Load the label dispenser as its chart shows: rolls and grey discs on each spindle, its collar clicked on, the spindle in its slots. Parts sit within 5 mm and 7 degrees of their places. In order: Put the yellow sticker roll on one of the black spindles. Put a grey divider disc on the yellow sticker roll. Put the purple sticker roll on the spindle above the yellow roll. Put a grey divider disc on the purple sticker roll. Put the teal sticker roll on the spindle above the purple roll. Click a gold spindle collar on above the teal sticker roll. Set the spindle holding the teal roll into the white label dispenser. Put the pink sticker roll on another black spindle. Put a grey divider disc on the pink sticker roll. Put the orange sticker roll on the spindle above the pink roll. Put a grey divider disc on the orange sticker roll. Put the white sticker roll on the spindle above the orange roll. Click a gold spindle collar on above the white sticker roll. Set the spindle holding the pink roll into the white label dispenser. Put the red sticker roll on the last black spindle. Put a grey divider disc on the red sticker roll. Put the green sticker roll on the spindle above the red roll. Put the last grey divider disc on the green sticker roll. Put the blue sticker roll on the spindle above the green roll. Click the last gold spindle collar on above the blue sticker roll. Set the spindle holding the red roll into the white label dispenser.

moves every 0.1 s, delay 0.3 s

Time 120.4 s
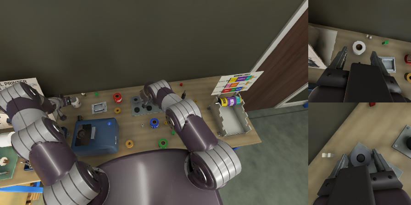C558 R503722403538576553581500442075e500622336 L359698376489575565599500517071e391596310

hold
hold
hold
R501499499500500500495
hold
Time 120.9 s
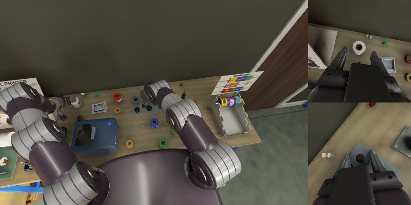C558 R503722403538576553581500442057e501622336 L359698376489575565599500516071e391596310

hold
R501490499
R502479498
R505465494
R509455490
R514451485
R519452479
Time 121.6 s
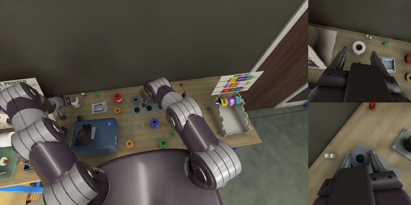C558 R503718402538576553581500442057e500617336 L359699376489575565599500516071e391596310

R522454475
R525457472500501499500
R528461469
R530464467
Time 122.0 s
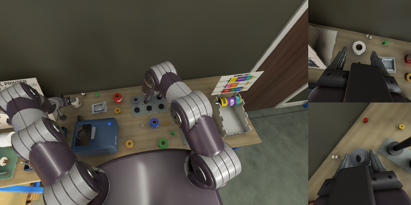C558 R508698396537576553582500442057e503594334 L359699376489575565599500516071e391596310

R531468465
R533472463500501500500
R534477461
R535483460
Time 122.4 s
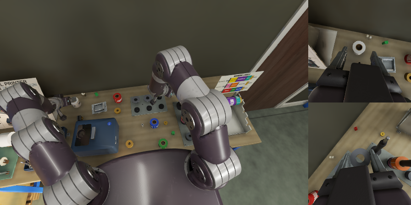C558 R519681384538576554582500442057e510574326 L359699376489575565599500516071e391596310

R534493461
R531502464
R524506473
R516507482
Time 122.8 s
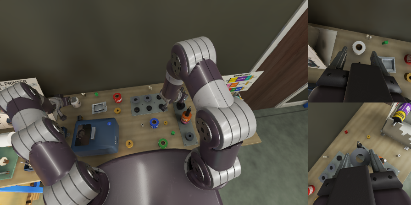C558 R531671370538575554581501442057e519561316 L359698376489575565599500516071e391596310

R508504491500500500500
Re502502496 Le500500501
hold
hold
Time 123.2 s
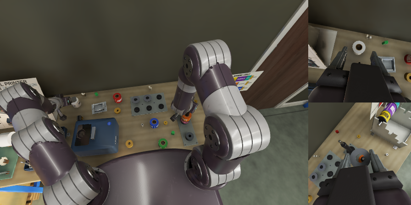C558 R543673356539575553581500441057e524561313 L359698377489575565599500516071e391596310

R502510498502500498500
R503520498504500496500
R502522499505499496500
R500520499505499496500
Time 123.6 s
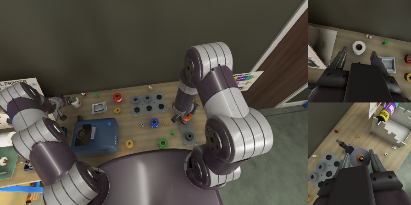C558 R544673355538575553581500441057e525561312 L359698376489575565599500517071e391596310

R500515497504500497500
R500511496
R500507498
R501505499
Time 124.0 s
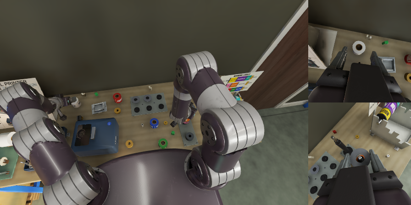C558 R544682355543569558581498442057e521573317 L359698376489575565599500517071e391596310

R502504501
R503503502499500501500
R502504501496500503500
R501505499494500505500
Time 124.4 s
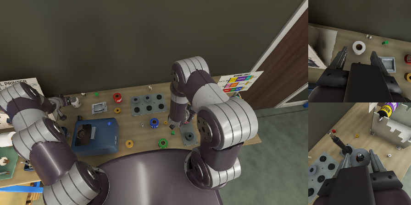C558 R544686355544568559581499441057e519578319 L359698376489575565599500517071e391596310

R501504498495500504500
hold
hold
hold
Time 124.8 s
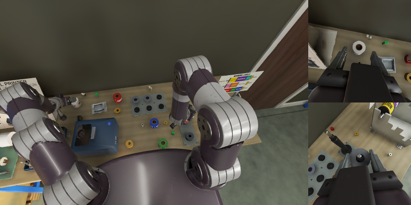C558 R545688355541572555581499442057e522577320 L359698376489575565599500516071e391596310

R500507499500500501500
R500516499499500502500
R500521500
R499521500499500502500
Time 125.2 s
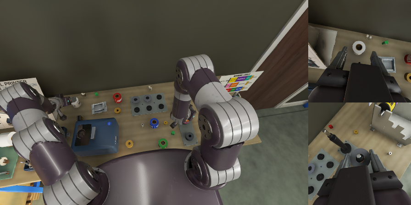C558 R545689355540574554581499442057e522577320 L359698376489575565599500516071e391596310

R499517499
R500511499499500501512
R501505499
hold
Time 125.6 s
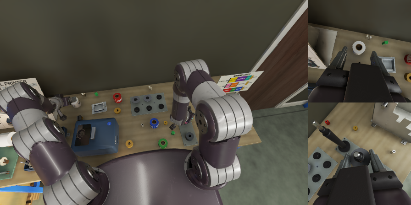C558 R544697355539576553581499441057e522584323 L359698376489575565599500516071e391596310

hold
hold
hold
R497493494
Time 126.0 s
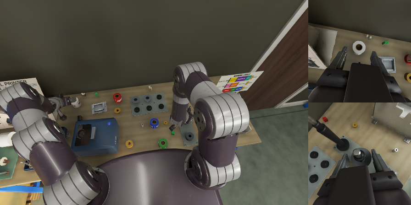C558 R544700355538576552581499441069e522587325 L359698376489575565599500516071e391596310

R493487488500499500500
R491484484497497502500
R492483482494494505490
R497486481491491506500
R502491481488489507500
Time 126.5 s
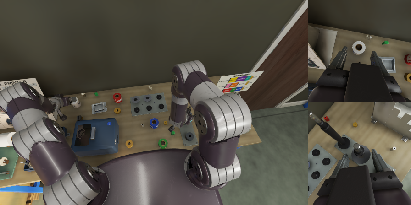C558 R542697352537577552582499442069e520584322 L359698376489575565599500516071e391596310

R507494480487488507500
R511496480488488506500
R515498480489487505500
R519499479490485504500
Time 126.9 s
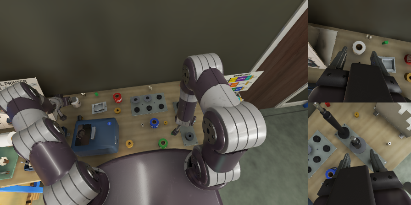C558 R541691344523587544589499455059e526573318 L359698377489575565599500516071e391596311

R522500479492484503500
R524502480496483502500
R525503482501483500500
R525503485505483500500
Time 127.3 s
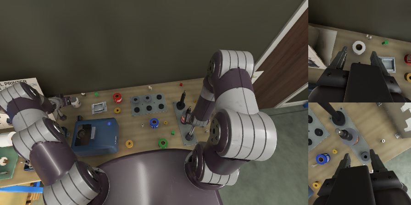C558 R548691335509594533597500476059e541567314 L359698376489575565599500516071e391596310

R523503488508484500500
R521503489510486500500
R519503490512487501500
R517502491514488502500
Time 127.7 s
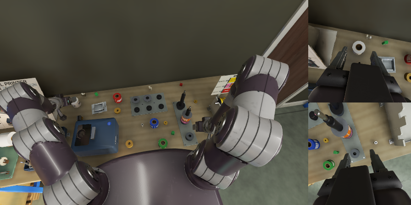C558 R557692329500594535600501499059e559568309 L359698376489575565599500516071e391596310

R516502493514489503500
R515503493514490503500
R511503493511492503500
R507501495508494502500
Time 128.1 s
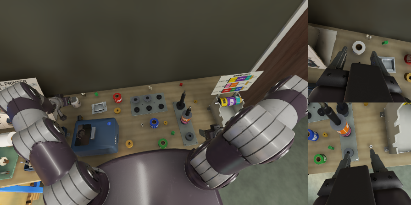C558 R567694324488584552598501522059e578575299 L359698377489575565599500516071e391596311

R503500497504497501500
hold
hold
hold
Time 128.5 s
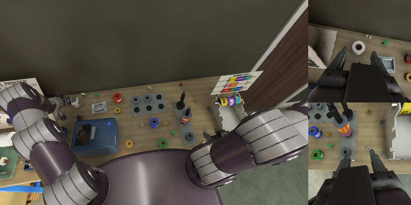C558 R571695322479576562595500533059e590582288 L359698377489575565599500516071e390596311

hold
hold
R499500499
R499500499
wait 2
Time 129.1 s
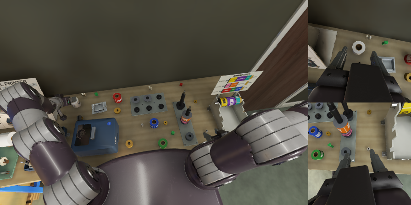C558 R571695322478575562594500533059e591583287 L359698377489575565599500516071e390596311

L500507502
L499517507
L498527512
L498532514
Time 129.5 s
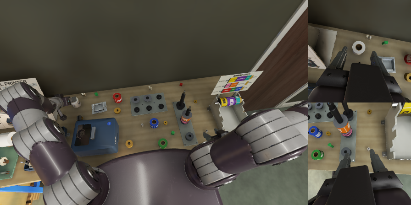C558 R571695322478575562594500533059e591583288 L359699377489575565599500517071e391596311

L498529513
L499523510
L499516508
L499512506
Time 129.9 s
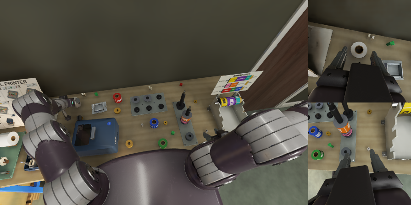C558 R571695322478575562594500533059e591583288 L358711382489576565599500516071e391609313

L499506503
hold
hold
L500499499500500500479
